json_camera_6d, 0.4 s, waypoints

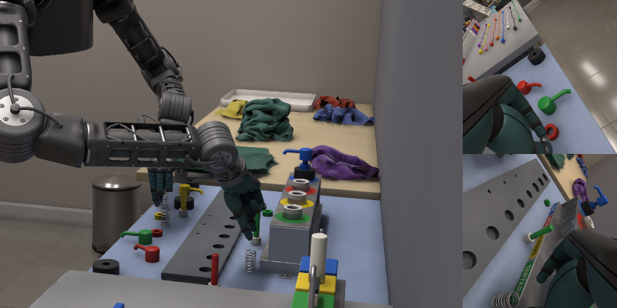R 38 151 1410, 31 94 15, 20 -22 96, 21, tips 15 22 124, 15 72 126, 6 44 74, -10 40 66. L -169 105 1630, -3 97 23, 11 -22 97, 1, tips 15 -35 124, 16 -58 125, 6 -44 68, -10 -40 60. Base. Camera 559, 4 -97 -23
{"right": {"position": [0.038, 0.151, 1.410], "rotation": [-0.930, 0.265, 0.255, 0.200, -0.217, 0.955], "gripper": 0.021, "thumb": [0.015, 0.022, 0.124], "index": [0.015, 0.072, 0.126], "middle": [0.006, 0.044, 0.074], "ring": [-0.010, 0.040, 0.066]}, "left": {"position": [-0.169, 0.105, 1.630], "rotation": [-0.993, -0.057, 0.101, 0.111, -0.221, 0.969], "gripper": 0.001, "thumb": [0.015, -0.035, 0.124], "index": [0.016, -0.058, 0.125], "middle": [0.006, -0.044, 0.068], "ring": [-0.010, -0.040, 0.060]}, "base": [0.000, 0.000, 0.000]}

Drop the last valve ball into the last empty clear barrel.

{"right": {"position": [0.038, 0.156, 1.410], "rotation": [-0.930, 0.269, 0.251, 0.196, -0.216, 0.957], "gripper": 0.021, "thumb": [0.015, 0.022, 0.124], "index": [0.015, 0.072, 0.126], "middle": [0.006, 0.044, 0.074], "ring": [-0.010, 0.040, 0.066]}, "left": {"position": [-0.083, 0.051, 1.623], "rotation": [-0.996, -0.012, -0.090, -0.085, -0.230, 0.970], "gripper": 0.000, "thumb": [0.016, -0.045, 0.121], "index": [0.018, -0.048, 0.122], "middle": [0.006, -0.044, 0.064], "ring": [-0.010, -0.041, 0.057]}, "base": [0.000, 0.000, 0.000]}
